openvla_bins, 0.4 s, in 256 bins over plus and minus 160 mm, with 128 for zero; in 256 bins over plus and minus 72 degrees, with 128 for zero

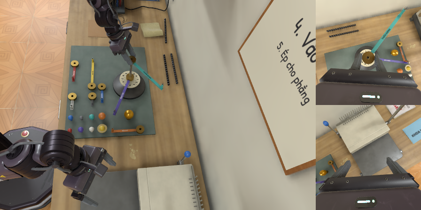R -159 223 664, 30 61 73, -32 79 -53, 110. L -115 -202 991, 34 56 75, -21 83 -52, 37. Base. Camera 984, 16 -50 -85

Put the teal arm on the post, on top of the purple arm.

128 128 128 128 128 128 255 123 143 154 128 128 128 56 128 128 128
